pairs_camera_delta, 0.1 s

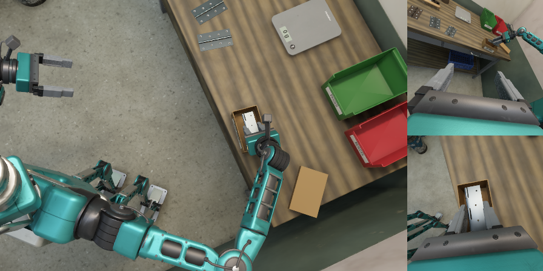R 161 -21 1028, -15 -41 90, 96 -26 4, 37. L -377 -162 871, 87 3 50, 23 86 -46, 94. Camera 1106, 0 -15 -99

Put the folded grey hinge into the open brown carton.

R: position x=-1 y=-4 z=+6 grip=-7 | L: position x=+0 y=+0 z=+0
